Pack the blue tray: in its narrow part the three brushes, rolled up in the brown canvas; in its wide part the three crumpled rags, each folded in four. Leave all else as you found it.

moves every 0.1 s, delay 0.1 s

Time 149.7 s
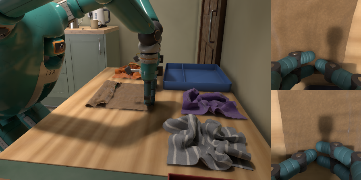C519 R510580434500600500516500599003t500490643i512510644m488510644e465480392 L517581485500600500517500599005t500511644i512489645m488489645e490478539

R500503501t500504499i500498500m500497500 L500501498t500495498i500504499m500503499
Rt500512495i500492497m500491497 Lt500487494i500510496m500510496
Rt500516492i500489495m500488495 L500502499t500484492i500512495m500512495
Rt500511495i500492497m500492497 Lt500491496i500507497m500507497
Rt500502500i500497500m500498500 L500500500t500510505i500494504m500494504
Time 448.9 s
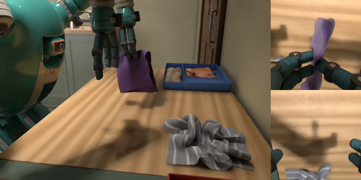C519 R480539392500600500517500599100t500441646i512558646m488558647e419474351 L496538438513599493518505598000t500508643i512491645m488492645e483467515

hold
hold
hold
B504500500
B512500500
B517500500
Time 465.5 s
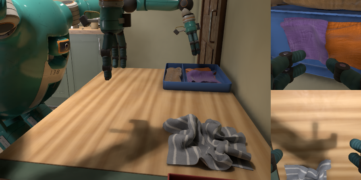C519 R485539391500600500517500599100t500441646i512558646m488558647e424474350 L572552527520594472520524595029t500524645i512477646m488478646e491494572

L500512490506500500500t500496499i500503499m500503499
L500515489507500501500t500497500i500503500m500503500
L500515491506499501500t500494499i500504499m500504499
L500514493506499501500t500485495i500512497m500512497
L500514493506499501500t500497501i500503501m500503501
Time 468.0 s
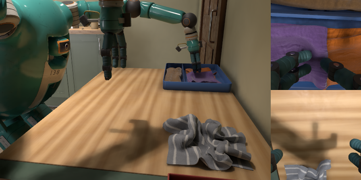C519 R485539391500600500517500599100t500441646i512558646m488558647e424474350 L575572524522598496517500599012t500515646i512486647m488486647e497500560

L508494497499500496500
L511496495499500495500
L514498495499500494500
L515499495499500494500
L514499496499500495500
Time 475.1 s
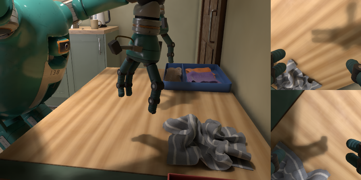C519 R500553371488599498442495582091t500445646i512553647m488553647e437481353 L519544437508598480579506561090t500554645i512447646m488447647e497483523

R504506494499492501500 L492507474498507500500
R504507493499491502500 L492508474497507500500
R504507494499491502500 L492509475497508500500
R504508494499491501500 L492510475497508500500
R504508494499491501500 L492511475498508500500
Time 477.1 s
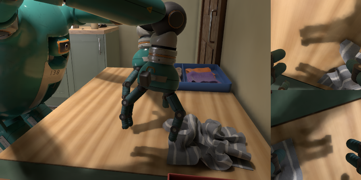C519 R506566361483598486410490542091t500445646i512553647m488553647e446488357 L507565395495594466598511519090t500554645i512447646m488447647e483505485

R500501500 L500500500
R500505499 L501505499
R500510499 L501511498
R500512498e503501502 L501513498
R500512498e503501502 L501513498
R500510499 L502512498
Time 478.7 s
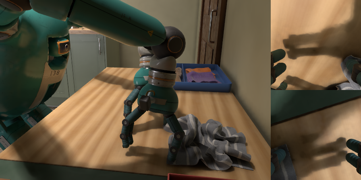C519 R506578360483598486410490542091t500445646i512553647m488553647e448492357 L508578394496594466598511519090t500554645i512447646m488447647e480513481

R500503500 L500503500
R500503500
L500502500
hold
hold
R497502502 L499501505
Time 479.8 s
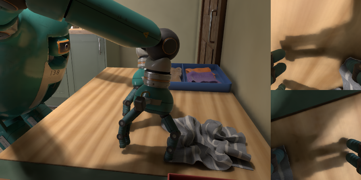C519 R504579362485598486410492543092t500444645i512553647m488553647e447491356 L506579398496594467598510518090t500555646i512447646m488447647e485512488

R492502507 L495502513501500501500
R491501507501501501500t500504501 L495502513501500501500
R491501507 L495502513502500501500
R491502507 L495502514t500499500
R491502508502500500500 L495502514501501501500
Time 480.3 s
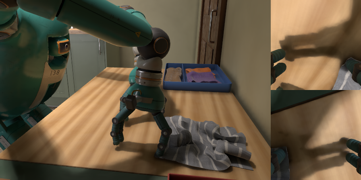C519 R500579365485598488410492544090t500446645i512553647m488553647e444491354 L504579405496595468598510517090t500554646i512447646m488447647e490510495

R491502508 L494502513
R491502507t500504500 L494502513501501501500
R491502508501500501500 L494502514502500502500e505495510
R491502508 L494502514502500502500
R490501508502500501500 L494503513t500498499
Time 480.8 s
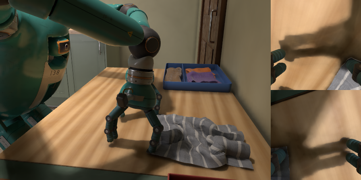C519 R495579369486598489410492544090t500446645i512553647m488553647e441490353 L501579412496595470598510516090t500554646i512447646m488447647e494507502

R490501508502501501500t500502501 L494503513501501501500
R491502508 L493502514502501501500t500498500
R491502509501500500500 L493502514
R490502509 L493502513501501501500t500499501
R490502509502501501500e496495499 L493502513501501501500
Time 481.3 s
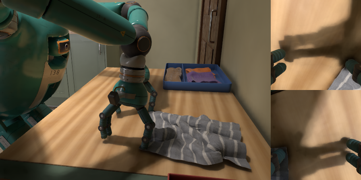C519 R491579373487599490411493544091t500445646i512553647m488553647e438489351 L498579419495596472598509515089t500553645i512447646m488447647e496505508

R491502509502501501500e498495500 L493502514502501501500
R490502510e498500499 L493502514
R490502510501500501500e497502498 L492502514502501501500
R489502510t500503500e496499498 L491502514t500500501
R489502510502501500500 L491502514502501501500
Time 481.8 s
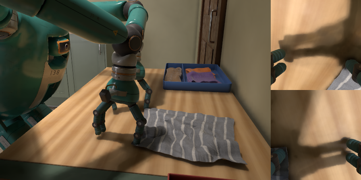C519 R486579378488599492411493545090t500446646i512553647m488553647e436488350 L494579426495596474599509513090t500554645i512447646m488447647e498503514

R490502510 L492502514
R490502510 L492503514501501502500
R490502510501500501500 L491503515502501502500t500498500e502497510
R490502510502501501500 L491503514e501494507
R493502506 L494503509e501498505
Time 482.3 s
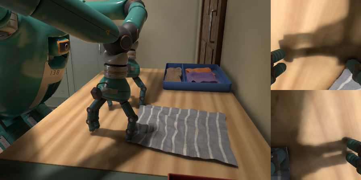C519 R482579383489599493411493546090t500446646i512553647m488553647e434487349 L489579433494597476599508511091t500555646i512447646m488447647e499501519

R496502502501500501500 Lt500497500
Rt500503500
hold
L499502500
R499501501 L499498501501501501500
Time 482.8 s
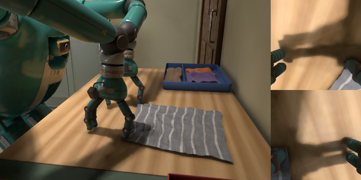C519 R480579385490599494412493546090t500446645i512553647m488553647e433487349 L488579436494597477599508511090t500554645i512447646m488447647e499500520

L499494501
L500492499501501501500t500499500
L501492499502502501500t500501500
L502494498503505501500
Rt500501501 L503496496504508500500
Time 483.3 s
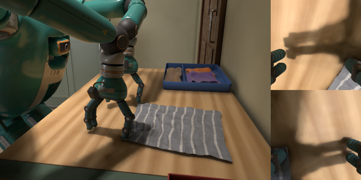C519 R480579385489599495412493546089t500447645i512553647m488553647e433487349 L488576436492598480599509508089t500553646i512447646m488447647e499499520

L504497495505512499500
L506497494505514499500
L506499494505514499500
Rt500501500 L505500495504513499500
L504501497502510499500
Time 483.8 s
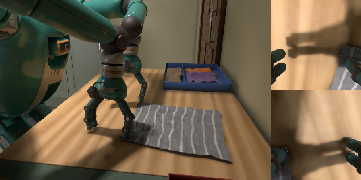C519 R480579385489599495412493546089t500447646i512553647m488553647e433487349 L490575433490599490599508486089t500554646i512447646m488447647e497499513

L503503499501507499500
L501506500501505499500
Rt500500499 L501508500501505499500e498499495
Rt500500499 L501510501501504499500e499502497
Rt500499500 L501511501e500506500
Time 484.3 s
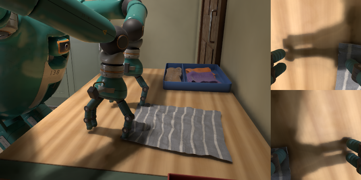C519 R480579385489599495412493546090t500447645i512553647m488553647e433487349 L492577433491599494596507474089t500554646i512447646m488447647e496501509

Rt500500501 L500508502500501500500e501505501
Rt500500501
L500502500t500501500
Lt500501500
R500502500 L500502501
R498502502 L498502505
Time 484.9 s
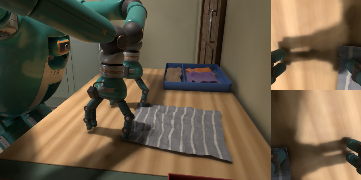C519 R480579385489599495412493546090t500446646i512553647m488553647e433487349 L492580433492599494596506472089t500553646i512447646m488447647e496502509

R496502505 L496502509501500500500t500502500
R495502507501500501500 L495502512
R494502507 L495502512
R494502507 L495502512501499501500t500499500
R493502507501500501500t500503500 L494501512t500498500
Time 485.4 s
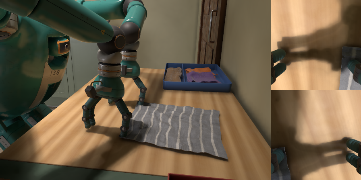C519 R478579388490599495412493546092t500444645i512553647m488553647e433487349 L490580438492600494596506472092t500556645i512447646m488447647e498501513

R493502506 L494501511
R493502506t500504501 L494502511501500501500
R493501506501500501500t500504501 L494502511t500498500
R493501507 L494501510t500497501
R493502507502500501500t500504500 L494501510502499501500
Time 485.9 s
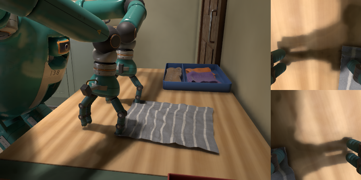C519 R475579391490599495412493546091t500445646i512553647m488553647e432487349 L487580444492600495596506472091t500555645i512447646m488447647e499500517

R493502506 L493502510
R493502506 L493502510501500500500
R492502506 L493502510e500495504
R492502506501500501500t500503501 L493502509501500501500e500496503
R492502506 L493502509t500497500
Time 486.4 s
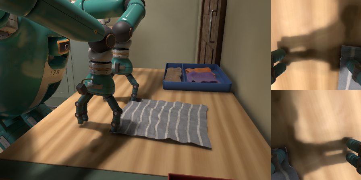C519 R471579394490599497412493546090t500446645i512553647m488553647e432487348 L483579448493600496596505473090t500554646i512447646m488447647e499498520

R492502506 L493502509
R492502506501499501500 L493502509
R492502506 L492502508502500501500
R492502506501500501500t500504500 L492502508
R491502507 L492502508
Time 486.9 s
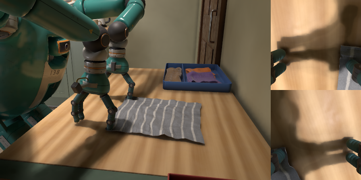C519 R468579397491600497411493546091t500445646i512553647m488553647e431487348 L479580452493600497596506472089t500554645i512447646m488447647e499497523

R491502507502500501500 L492502509501499501500
R491502506 L491502509t500499501
R491502505 L491502508
R491502506 L491502507501500501500
R491502506501500501500 L492502507
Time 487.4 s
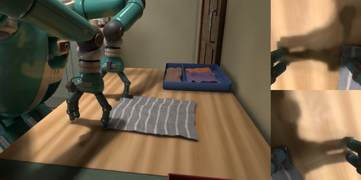C519 R464579400492600498411493546090t500446645i512553647m488553647e430487348 L475580456493600498596506473091t500555646i512447646m488447647e500496525

R491502505t500503501 L491502506
R491502504 L491502506
R491501503 L491502505t500496500
R490502503 L492502505
R491502503e501498502 L491502505501500501500
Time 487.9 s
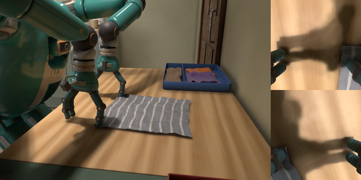C519 R460579403492600499411493545090t500446646i512553647m488553647e429487347 L471580459493600498596506473090t500555646i512447646m488447647e500495526

R491502503 L491502505e499499497
R491502503 L491502504e499498497
R490502502t500503500 L492502504
R490502502 L491502504
R491502503 L491502504
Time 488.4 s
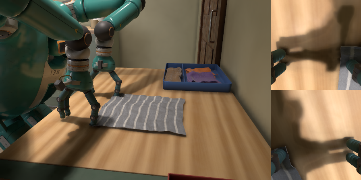C519 R455579404492600499411493545090t500446646i512553647m488553647e428486347 L467580461494600498596506473090t500554645i512447646m488447647e499494525

R492503505t500502500e507488505 L492502502
R492502503e512471514 L492502502
R494501498e510467516 L493502502
R496501497e505481510
Re502494503
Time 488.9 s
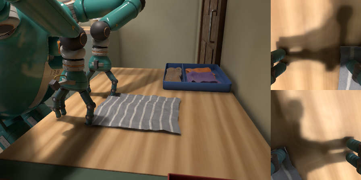C519 R452579405492600499411493545089t500447645i512553647m488553647e431478351 L463580462494600498596506473090t500554645i512447646m488447647e499494525

Lt500498501
hold
R499500499t500501500i500499500m500499500e502496504 L500500500i500502501
R499496499e502487507 L500496500t500499500i500501500m500501499
R500492499t500502500e501482509 L500493500i500501500m500500499
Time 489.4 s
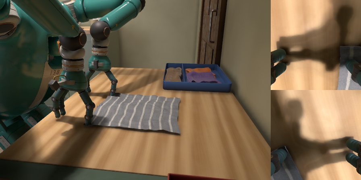C519 R452579405491600499411492545088t500447645i512553647m488553647e431475352 L463579462493600499596506473089t500553646i512448647m488447647e499494525

R502489500t500505500i500496500m500496500e499483508 L501490500t500494500i500505500m500504500
R502490500t500501500i500498500m500498500e497489505 L501490500t500499500i500501500m500502500
R502490500t500503500i500496500m500496500e494495500 L501490499t500494500i500505500m500506500
R502491499499500500500t500499500i500498500m500498500e493500497 L502491499t500502500i500501500m500501500
R503491499t500504500i500495500m500495500e494502496 L504491499t500495500i500506500m500506500
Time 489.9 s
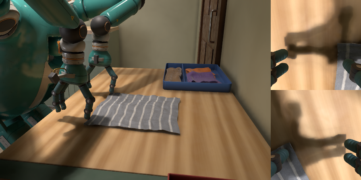C519 R452574405491600500411492545082t500451645i512549647m488550647e430468355 L463574462493600499596507473080t500548646i512452647m488451646e499491526

R505492500t500500501i500498500m500497500e495503496 L505492498t500501500i500501500m500502500
R508492500500499500500t500505500i500495500m500495500e497502497 L507491497500499500500t500496500i500504500m500505500
R511493500500498499500t500514499i500489500m500489500e499503498 L509492496t500488499i500510500m500510500
R513492500501497499500t500499500i500499500m500499500e499504498 L512492495500499499500t500501500i500501500m500501500
R515493500501497499500t500508499i500492499m500492499e501505498 L514493494t500492499i500508499m500508499
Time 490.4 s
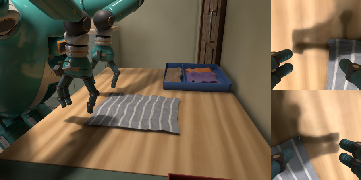C519 R456569405492600499410493544064t500460645i512541647m488541647e428470353 L467570461493600499596507474065t500541646i512459647m488459647e499489527

R518493500500497499500t500497500i500502500m500502500e504506499 L516492493500499499500t500502500i500498500m500498500
R520493500500496499500t500502500i500498500m500498500e506506500 L518492492500499499500t500498500i500502500m500502500
R522493501500495499500t500499500i500501500m500501500e507507499 L520493491501498499500t500501500i500499500m500499500
R524492501500495498500t500502500i500498500m500498500e509504502 L522492489t500498500i500502500m500502500
R526493500500495498500t500507500i500495500m500495500e510505502 L523493489500498498500t500492499i500506500m500506500
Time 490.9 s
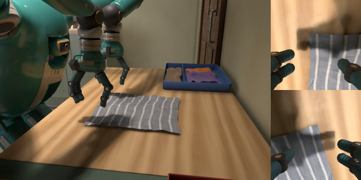C519 R467565405493600499407494537064t500459645i512540646m488540646e430473353 L477566456495600500597505476064t500541646i512460646m488460646e498487527

R528493500501494498500t500501500i500499500m500499500e511504504 L525493489t500499500i500501500m500501500
R529494501501494498500t500510498i500492499m500492499 L527494488500498498500t500490499i500508499m500508499
R532494501500494498500t500502500i500498500m500498500 L528494486500498498500t500498500i500502500m500502500
R534494500500493498500t500506500i500495500m500495500 L530493486500498498500t500494500i500505500m500505500
R535494500501493497500t500500501i500498501m500498501 L531494486500498498500t500500501i500501501m500501501e498499488
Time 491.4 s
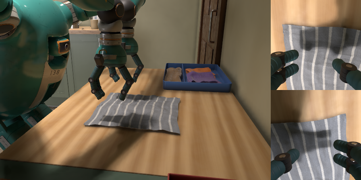C519 R483562405497600499404497527050t500467645i512534646m488534646e437474356 L491562450498600500598502480050t500533645i512467646m488466646e498487523

R536495500501493497500t500504500i500496500m500496500 L532494485501497498500t500496500i500503500m500503500
R530496501500494498500t500499500i500499500m500499500 L527495487t500501500i500501500m500500501
R515498500500497499500 L514498493500499499500i500500499
Ri500501500m500501500 Li500499500
hold
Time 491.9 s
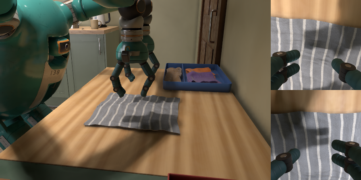C519 R497560405500600500402500517047t500467645i512531646m488531646e444474360 L504560444500600500599501483047t500532645i512469646m488468647e497488517

Lm500500499
R500504500 L500503500
R500511500500500501500 L500510501500500501500
R500516500500500502500e507503504 L500516501
R500517500 L501518501500500502500
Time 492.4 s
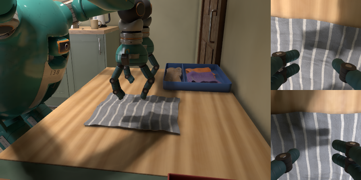C519 R496563405499600500402499517048t500467645i512532646m488532646e444475360 L503562444499600500599501483048t500533645i512468646m488468646e497489517

R500516501501500501500 L500517501i500501500m500501500
R499515501501500502500 L500515500500500501500
R500514500 L500515500500500501500e500505497
R500514500500500501500 L500514500500500501500e500505497
R500513500 L500513500500500501500
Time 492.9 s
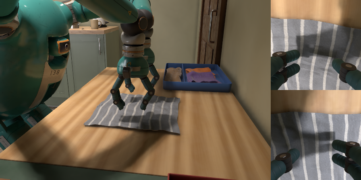C519 R496571405496600501402496517048t500467645i512532646m488532646e448478362 L504571445497600501598503483047t500533645i512468646m488468646e498494517

R499513499 L500513501
R500511500 L501511500
R500510500 L500510500
R500510500 L500509500
R500509500 L500509500
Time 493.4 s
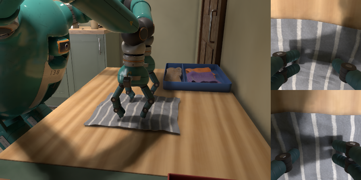C519 R496577405496600501402496517048t500467645i512532646m488532646e450481362 L504577445496600501598504483047t500533645i512469646m488469646e498498516

R500508500 L500509500
R500508500 L500508500
R500506500t500502500i500499500m500499500 L500506500t500498500i500501500m500501500
R498504500500500501500t500509499i500493499m500493499 L498504501t500492499i500506499m500506499
R497504500t500518496i500486497m500486497 L497504501t500499500i500501500m500501500
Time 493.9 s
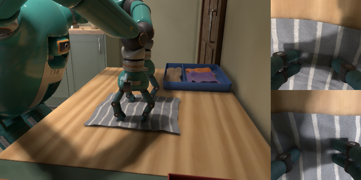C519 R496580405497600501402497518046t500468645i512531646m488531646e451483362 L504580444497600500599503483046t500532645i512469646m488469646e498500516

R496504501t500530489i500477493m500477493 L497503501t500490498i500508499m500507499
R495503500t500530487i500476492m500476492 L496503501t500499501i500501501m500501501
R497500500t500518492i500483495m500483495 L496503501501500502500t500497501i500503500m500504500
R497499500t500505501i500493500m500492500 L496502501t500498502i500504501m500503501
R498500500t500497505i500499502m500497501 L496503502t500497501i500504500m500504500
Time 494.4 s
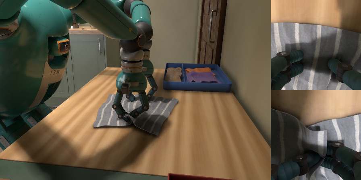C519 R495581405496600501402495517000t500497636i512509641m488510642e451483362 L503580445496600500599504483035t500527645i512474646m488474646e498500516

R498500500500500501500t500496505i500500502m500498501 L495504502t500496500i500505500m500504500
R497501500t500492505i500504502m500502501 L496504502t500498500i500502500m500501500
R497501501t500490505i500507503m500505503 L496504502t500486496i500511497m500510497
R497500500t500490504i500508503m500507503e500498501 L496504502t500474489i500520492m500520493
R498501500t500493504i500504503m500504503e499497500 L496503501t500469484i500525489m500525490
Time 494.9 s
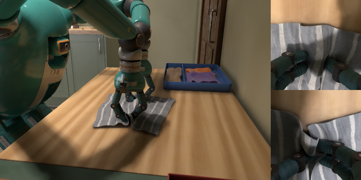C519 R493580406495600501402495517006t500489643i512512645m488512645e451483362 L501580445496600500598504483016t500517643i512484645m488483645e498500516

R498502500500500501500i500503502m500503502e501500501 L497500500t500478488i500519492m500520492
R498503500t500498501i500500501m500500501e500499500 L498500500500500501500t500487494i500513496m500513496
R498503500t500503499i500497499m500496499 Lt500490496i500510497m500510497
Rt500504499i500496499 Lt500491497i500509497m500508497
Rt500502500i500498499m500498499 Lt500494499i500506499m500506499
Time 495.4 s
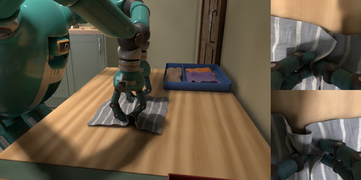C519 R492580406494600501402494517009t500487644i512513646m488513646e450482362 L500581445495600501598505483000t500505640i512494643m488493643e498501516

Lt500499501i500503500m500502500
Lt500500501i500502500
Rt500498501i500501501 Lt500501501i500501500m500501500
Rm500501501 Lt500502502i500500501m500500501
Rt500499501m500500501
R499502500500500500500t500508497i500493498m500493498 Lt500492497i500507498m500507498
R499502500500500499500t500519490i500485493m500484493 L500501500500500499500t500481489i500516492m500516492
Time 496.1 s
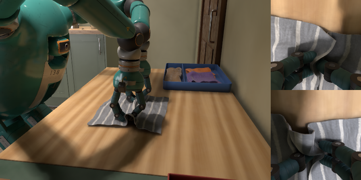C519 R492580406494600501402494517006t500489644i512512646m488512646e450482362 L500581445495600501598505483000t500507643i512494645m488492645e498500516

R500502500500500498500t500527483i500477488m500477488 L500501500500500498500t500475484i500521489m500521489
R501500500500500497500i500479489 L500500500500500498500
L500500500500500498500
R500500500500500498500 L500500500499500498500
R500500500500500498500 L500500500499500498500
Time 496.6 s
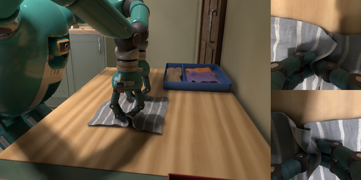C519 R492580406497600501402497517000t500493642i512509645m488508644e450482361 L500581445497600501599503483000t500505642i512494645m488494644e498500516

R500499500500500498500 L500500500500500498500
L500500500
R500500500499500499500
hold
R500500501500500500500
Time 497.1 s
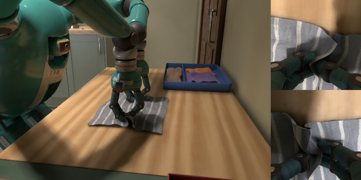C519 R492580406500600500401500517000t500493642i512509645m488508644e449481361 L500581445500600500599500483000t500505642i512494645m488494644e498499516

R500500500
R500499500 L500498500e499494500
R500496500 L500495500e499492499
R500493500 L500493500e500496501
R500492500 L499493501500500500500e500496501
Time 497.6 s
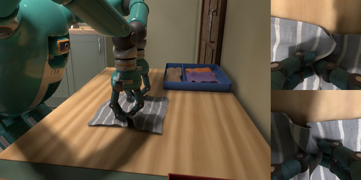C519 R492579406500600500401500517000t500493642i512509645m488508644e449481361 L500579445500600500599500483000t500505642i512494645m488494644e498497516

R500490500 L500490500e500495502
R500490500 L500489499e500495503
R500490499 L500490500e500496502
R501488500 L500488500e499492500
R501487500 L500487500
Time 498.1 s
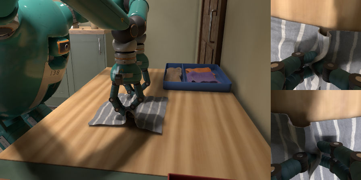C519 R492574406500600500401500517000t500493642i512509645m488508644e446479360 L500574445500600500599500483000t500505642i512494645m488494644e498495517

R500486500500500499500 L500486501500500499500
R500484500 L500484500
R500484500500500499500 L500483500500500499500
R501483501499500499500 L500483500500500499500
R501483501499500499500 L500483501500500499500
